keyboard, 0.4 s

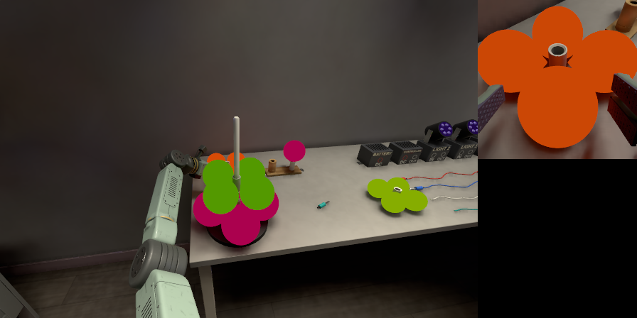R -97 516 807, 53 53 67, 79 0 -62, 111. Base. Head -9 30. Camera 585, 0 50 87, 100 0 0

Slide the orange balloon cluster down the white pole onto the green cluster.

> f17
